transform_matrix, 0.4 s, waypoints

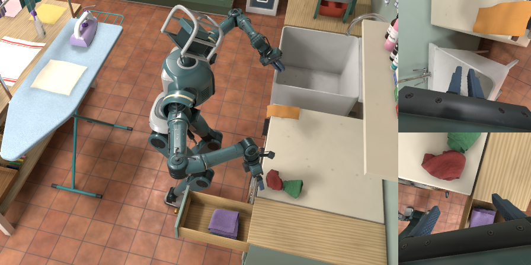R 448 -399 951, 29 -8 -95, 45 -87 21, 110. L 475 252 1030, 70 -3 -72, -72 2 -70, 14. Base. Camera 399 -1351 2458, -14 60 -79, 97 23 0
right matrix: 0.845 0.448 0.293 0.448 0.488 -0.870 -0.075 -0.399 0.221 0.206 -0.953 0.951; gripper: 0.110
left matrix: -0.039 -0.717 0.696 0.475 -0.999 0.023 -0.033 0.252 0.007 -0.697 -0.717 1.030; gripper: 0.014
base: 0.000 0.000 0.000

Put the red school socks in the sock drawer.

right matrix: 0.979 0.076 0.190 0.525 0.080 -0.997 -0.019 -0.331 0.188 0.033 -0.982 0.931
left matrix: -0.040 -0.717 0.696 0.475 -0.999 0.023 -0.033 0.252 0.008 -0.697 -0.717 1.029
